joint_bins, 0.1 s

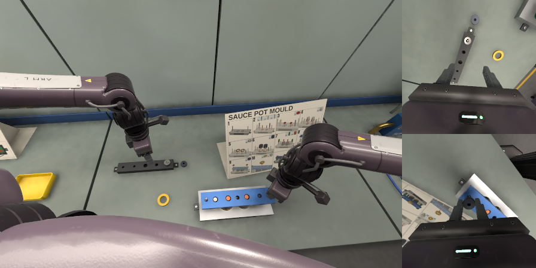R joints 95 50 -118 124 -68 -11 -82, 352 -187 1000, 0 0 -100, -89 45 0, 28. L joints 110 62 -127 120 -68 -2 -93, 389 274 1032, 0 0 -100, -85 -53 0, 68. Torso joints 883. Base. Camera 127 16 1584, 57 12 -81, 21 -98 0

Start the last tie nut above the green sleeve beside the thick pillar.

128 128 128 128 128 128 128 43 128 128 128 128 128 128 128 157 128 128 128 128
